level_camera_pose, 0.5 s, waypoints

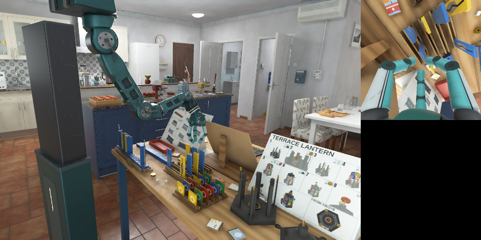R 94 408 1136, 0 100 0, -91 0 41, 26, tips 0 -21 153, 18 11 153, -18 11 153. Base. Camera 589, 0 25 97, 100 -2 0
R524602534500600500409500541026t500500500i500500500m500500500 B500500500

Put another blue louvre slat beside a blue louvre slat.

R523612534500600500409500541026
